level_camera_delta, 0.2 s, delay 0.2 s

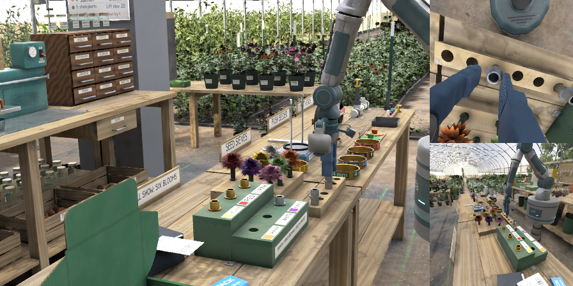R 344 522 1750, 1 100 0, -43 0 -90, 36. Base. Camera 613, -1 23 97, 100 3 0

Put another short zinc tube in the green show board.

R501514501500500500500 B500500500
